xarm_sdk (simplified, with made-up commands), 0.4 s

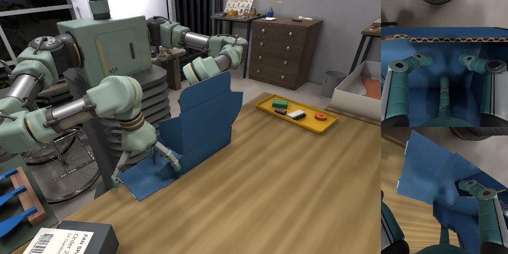R 462 -162 39, 1 16 -99, 5 99 16, 136, tips 0 -107 129, 32 20 150, -72 42 144. L 470 40 15, 0 1 -100, -46 89 1, 51, tips 0 37 145, 28 -16 144, -28 -16 144. Base. Camera 904 -401 485, -61 56 -56, 70 71 -5
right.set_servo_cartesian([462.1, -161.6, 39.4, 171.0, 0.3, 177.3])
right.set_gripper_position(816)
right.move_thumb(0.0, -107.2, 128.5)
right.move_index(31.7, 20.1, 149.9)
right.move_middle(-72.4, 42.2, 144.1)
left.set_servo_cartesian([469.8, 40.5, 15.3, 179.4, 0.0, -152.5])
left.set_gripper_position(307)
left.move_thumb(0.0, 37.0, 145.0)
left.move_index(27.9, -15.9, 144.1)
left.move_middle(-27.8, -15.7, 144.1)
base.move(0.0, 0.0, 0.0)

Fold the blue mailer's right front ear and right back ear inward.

right.set_servo_cartesian([465.5, -101.0, 44.3, 173.2, 0.1, 178.0])
right.set_gripper_position(776)
right.move_thumb(0.0, -106.4, 128.9)
right.move_index(28.3, 19.8, 149.3)
right.move_middle(-67.1, 38.4, 147.0)
left.set_servo_cartesian([469.8, 40.2, 4.4, 179.7, -0.3, -152.6])
left.set_gripper_position(368)
left.move_thumb(0.0, 38.5, 146.1)
left.move_index(32.7, -19.0, 145.9)
left.move_middle(-33.8, -19.7, 146.1)
base.move(0.0, -0.1, 0.0)
